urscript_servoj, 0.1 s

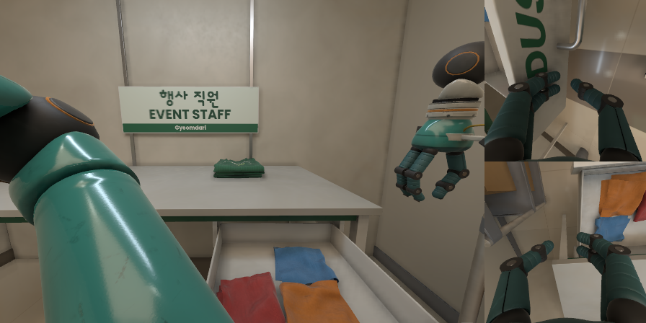R joints 79 85 -55 97 90 -84 -58, 520 -386 908, 10 0 -99, 1 100 0, 35, tips 0 -27 146, 12 25 147, -12 25 147. L joints 93 19 -111 115 -151 88 -46, 352 -8 683, 55 -1 -84, -84 0 -55, 15, tips 0 17 146, 12 -16 147, -12 -15 147. Torso joints 427. Base. Head 0 9. Camera 195 0 1021, 99 0 -15, 0 -100 0
servoj([1.3740, 1.4858, -0.9585, 1.6972, 1.5769, -1.4650, -1.0037]) # right
rq_move(184) # right
set_thumb([0.000, -0.027, 0.146]) # right
set_index([0.012, 0.025, 0.147]) # right
set_middle([-0.012, 0.025, 0.147]) # right
servoj([1.6165, 0.3231, -1.9380, 2.0146, -2.6321, 1.5417, -0.7956]) # left
rq_move(224) # left
set_thumb([0.000, 0.017, 0.146]) # left
set_index([0.012, -0.016, 0.147]) # left
set_middle([-0.012, -0.015, 0.147]) # left
set_torso([0.427])
set_base([0.000, 0.000, 0.0000])
set_head([-0.0005, 0.1496])

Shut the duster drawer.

servoj([1.3741, 1.4849, -0.9587, 1.6958, 1.5766, -1.4653, -1.0042]) # right
set_thumb([0.000, -0.026, 0.146]) # right
servoj([1.6194, 0.3283, -1.9354, 2.0092, -2.6279, 1.5309, -0.8029]) # left
rq_move(222) # left
set_middle([-0.012, -0.016, 0.147]) # left
set_head([-0.0027, 0.1504])
